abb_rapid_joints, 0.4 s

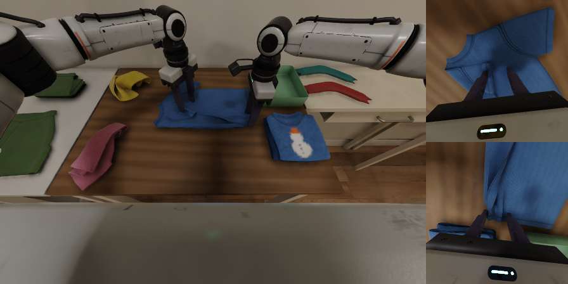R joints 95 30 -100 89 95 -83 -32, 501 -138 19, -1 -1 -100, 100 1 -1, 56. L joints 93 17 -99 65 96 -84 -74, 568 106 20, 0 0 -100, 85 -52 0, 56. Torso joints 270. Base. Head 0 58. Camera 139 0 424, 52 0 -85, 0 -100 0
T_ROB_R: MoveAbsJ [95.1,29.8,-100.3,88.6,94.8,-82.9,-32.3], vmax, fine, tool0;
T_ROB_R: g_MoveTo 55.9;
T_ROB_L: MoveAbsJ [93.1,16.8,-98.9,64.7,96.3,-84.2,-74.2], vmax, fine, tool0;
T_ROB_L: g_MoveTo 56.2;
Set_torso [269.6];
Set_base [0.0,0.0,0.0];
Set_head [0.1,58.3];

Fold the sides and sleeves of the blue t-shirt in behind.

T_ROB_R: MoveAbsJ [94.5,27.9,-100.0,83.5,94.8,-83.0,-35.4], vmax, fine, tool0;
T_ROB_L: MoveAbsJ [92.9,12.9,-99.5,57.8,97.2,-84.1,-77.2], vmax, fine, tool0;
T_ROB_L: g_MoveTo 56.1;
